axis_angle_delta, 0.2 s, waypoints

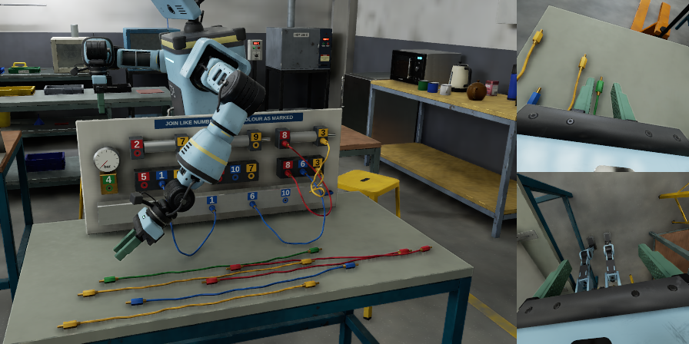R 345 -120 327, 0 0 -100, 0 -100 0, 110. L 347 621 83, 76 2 -65, 2 -100 -1, 29. Base. Camera 395 1833 671, -31 -90 -30, -95 32 1

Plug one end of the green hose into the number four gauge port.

right position: 0.0 0.0 0.0
left position: 1.0 0.0 -2.9
